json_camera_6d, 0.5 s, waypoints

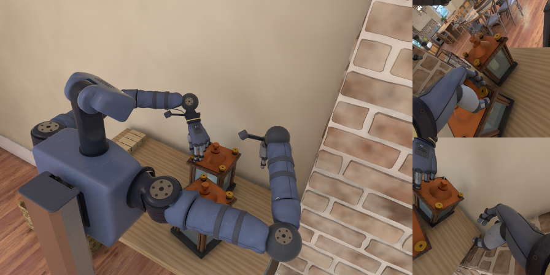R 205 80 1223, -6 76 65, 19 -63 75, 37, tips 15 21 125, 23 72 125, 6 73 125, -10 40 66, -21 39 59. L -48 75 1414, -6 82 57, -42 -54 73, 33, tips 16 -24 124, 24 -71 125, 7 -71 126, -10 -42 59, -22 -40 54. Base. Camera 1994, 7 -79 -61
{"right": {"position": [0.205, 0.080, 1.223], "rotation": [-0.980, -0.169, 0.103, 0.188, -0.631, 0.753], "gripper": 0.037, "thumb": [0.015, 0.021, 0.125], "index": [0.023, 0.072, 0.125], "middle": [0.006, 0.073, 0.125], "ring": [-0.010, 0.040, 0.066], "little": [-0.021, 0.039, 0.059]}, "left": {"position": [-0.048, 0.075, 1.414], "rotation": [-0.904, 0.200, -0.377, -0.423, -0.540, 0.728], "gripper": 0.033, "thumb": [0.016, -0.024, 0.124], "index": [0.024, -0.071, 0.125], "middle": [0.007, -0.071, 0.126], "ring": [-0.010, -0.042, 0.059], "little": [-0.022, -0.040, 0.054]}, "base": [0.000, 0.000, 0.000]}

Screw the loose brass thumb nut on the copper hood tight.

{"right": {"position": [0.205, 0.081, 1.223], "rotation": [-0.980, -0.168, 0.104, 0.188, -0.631, 0.752], "gripper": 0.037, "thumb": [0.015, 0.020, 0.125], "index": [0.023, 0.073, 0.125], "middle": [0.006, 0.073, 0.125], "ring": [-0.010, 0.040, 0.066], "little": [-0.022, 0.039, 0.058]}, "left": {"position": [-0.049, 0.075, 1.412], "rotation": [-0.301, 0.561, -0.771, -0.953, -0.196, 0.230], "gripper": 0.033, "thumb": [0.016, -0.023, 0.124], "index": [0.024, -0.071, 0.125], "middle": [0.006, -0.071, 0.125], "ring": [-0.010, -0.039, 0.064], "little": [-0.022, -0.040, 0.057]}, "base": [0.000, 0.000, 0.000]}
